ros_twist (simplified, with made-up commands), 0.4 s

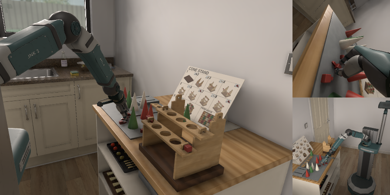R 575 -467 25, -7 -34 -94, 95 -31 4, 5, tips 16 33 125, 16 62 126, 7 44 67. Base. Camera -439 -243 473, 90 -30 -31, -30 -95 4

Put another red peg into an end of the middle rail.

twist: {linear: {x: -0.003, y: 0.002, z: 0.019}, angular: {x: -0.10, y: 0.03, z: 0.08}}
gripper: {position: 0.000}
thumb: {thumb_x: 0.000, thumb_y: 0.000, thumb_z: 0.000}
index: {index_x: 0.000, index_y: 0.000, index_z: 0.000}
middle: {middle_x: 0.000, middle_y: 0.000, middle_z: 0.000}
cmd_vel: {linear: {x: 0.000, y: 0.000}, angular: {z: 0.000}}
